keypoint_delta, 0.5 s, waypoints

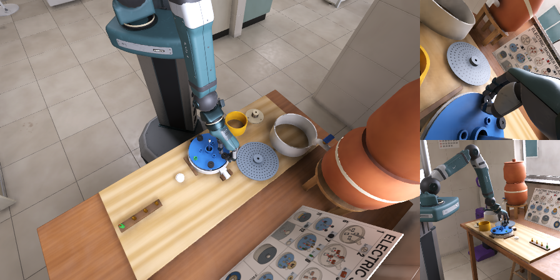R 70 677 347, -9 99 -10, 74 -1 -67, 15, tips 12 30 124, 24 58 125, 6 63 125. Base. Camera 748, 1 86 52, 100 -2 0

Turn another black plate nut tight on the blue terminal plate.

R465501478582498537545498546t508530488i497488495m500483492 B500500500
